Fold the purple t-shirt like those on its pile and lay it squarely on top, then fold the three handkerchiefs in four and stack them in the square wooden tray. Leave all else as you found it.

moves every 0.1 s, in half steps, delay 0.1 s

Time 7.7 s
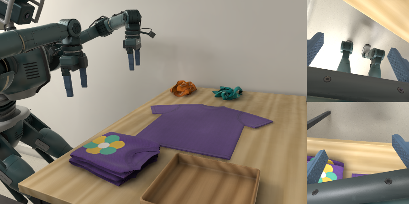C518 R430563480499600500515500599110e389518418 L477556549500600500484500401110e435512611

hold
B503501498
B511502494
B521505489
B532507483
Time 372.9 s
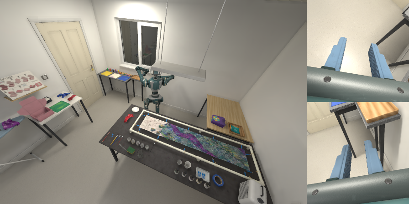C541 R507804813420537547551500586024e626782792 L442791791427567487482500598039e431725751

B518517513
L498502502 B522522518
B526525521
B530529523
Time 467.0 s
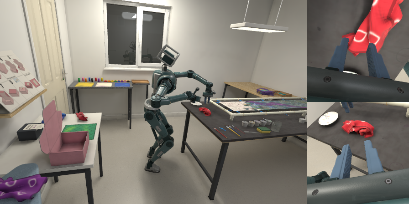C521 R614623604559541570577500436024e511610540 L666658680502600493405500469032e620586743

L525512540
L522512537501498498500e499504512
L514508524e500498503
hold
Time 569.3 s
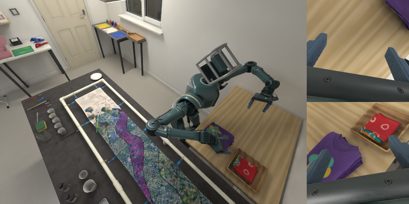C549 R625694330585553503504500400100e506674347 L710692400488593464405500531100e724654494

hold
hold
hold
hold
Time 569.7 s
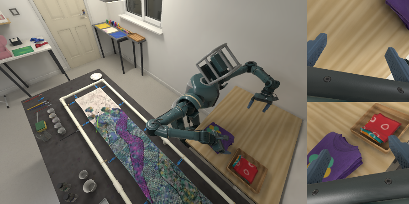C549 R625694330585553503504500400100e506674347 L710692400488593464405500531100e724654493

done
